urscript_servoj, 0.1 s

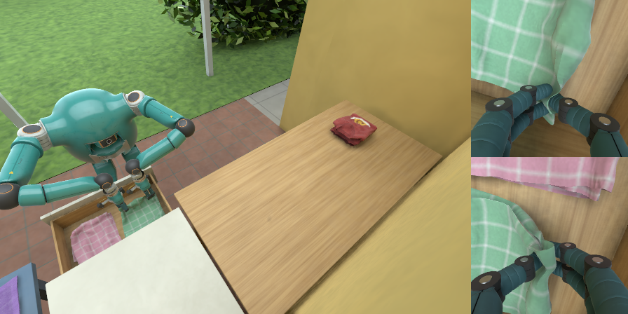R joints 119 51 -100 118 -99 66 81, 427 -68 708, 5 0 -100, -97 -24 -5, 0, tips 0 -13 144, 12 1 145, -12 3 145. L joints 110 51 -89 118 -102 75 -72, 427 63 710, 6 -1 -100, -97 -25 -5, 0, tips 0 7 145, 12 -5 147, -12 -7 146. Torso joints 339. Base. Camera 1186 64 1763, -51 39 -76, 59 81 2
servoj([2.0828, 0.8856, -1.7453, 2.0586, -1.7259, 1.1586, 1.4111]) # right
rq_move(255) # right
set_thumb([0.000, -0.013, 0.144]) # right
set_index([0.012, 0.001, 0.145]) # right
set_middle([-0.012, 0.003, 0.145]) # right
servoj([1.9277, 0.8879, -1.5484, 2.0548, -1.7823, 1.3101, -1.2587]) # left
rq_move(255) # left
set_thumb([0.000, 0.007, 0.145]) # left
set_index([0.012, -0.005, 0.147]) # left
set_middle([-0.012, -0.007, 0.146]) # left
set_torso([0.339])
set_base([0.000, 0.000, 0.0000])

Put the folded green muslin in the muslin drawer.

servoj([2.0552, 0.8678, -1.7732, 2.0912, -1.8030, 1.1414, 1.4634]) # right
set_thumb([0.000, 0.002, 0.136]) # right
set_index([0.012, -0.011, 0.139]) # right
set_middle([-0.012, -0.008, 0.139]) # right
servoj([1.8934, 0.8734, -1.5736, 2.0993, -1.8581, 1.3033, -1.1730]) # left
set_thumb([0.000, -0.012, 0.134]) # left
set_index([0.012, 0.012, 0.138]) # left
set_middle([-0.012, 0.006, 0.139]) # left
